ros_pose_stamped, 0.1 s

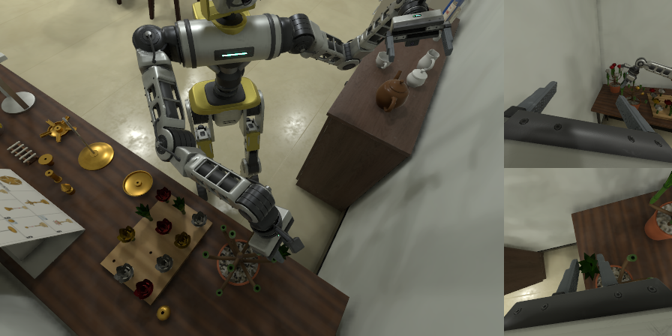R 648 3 277, 37 33 -87, 66 -75 0, 33. L 319 421 559, 91 -41 -10, -42 -83 -36, 110. Base. Camera 733 -157 918, -45 20 -87, 26 96 8
right_pose: {position: {x: 0.6479, y: 0.0034, z: 0.2774}, orientation: {x: -0.904, y: -0.342, z: -0.240, w: 0.094}}
right_gripper: {position: 0.0332}
left_pose: {position: {x: 0.3193, y: 0.4208, z: 0.5593}, orientation: {x: 0.683, y: -0.288, z: 0.671, w: 0.018}}
left_gripper: {position: 0.1100}
base: {forward: 0.0000, left: 0.0000, turn_left: 0.000}

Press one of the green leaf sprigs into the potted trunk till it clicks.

right_pose: {position: {x: 0.6478, y: 0.0034, z: 0.2633}, orientation: {x: -0.904, y: -0.342, z: -0.240, w: 0.094}}
right_gripper: {position: 0.0274}
left_pose: {position: {x: 0.3192, y: 0.4209, z: 0.5591}, orientation: {x: 0.683, y: -0.288, z: 0.671, w: 0.019}}
base: {forward: -0.0001, left: 0.0000, turn_left: 0.000}
